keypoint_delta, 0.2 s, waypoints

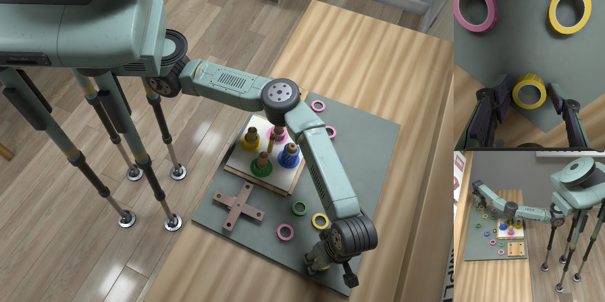R 247 921 179, -1 100 0, 95 1 31, 58. Base. Camera 1819, 0 88 48, 100 0 0

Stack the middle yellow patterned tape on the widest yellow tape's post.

R500499500518501506482500494 B500500500
